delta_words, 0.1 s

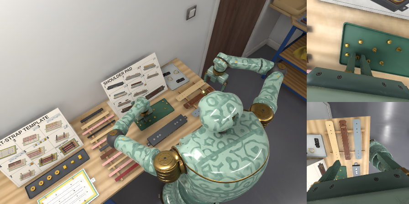R 341 1032 795, 0 100 0, 74 0 -67, 110. L -93 1253 673, 0 100 -1, 82 1 57, 15. Base. Camera 1277, -2 84 55, 100 3 0

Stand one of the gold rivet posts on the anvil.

R right 0 L right 1 tipaway 0 B500500500
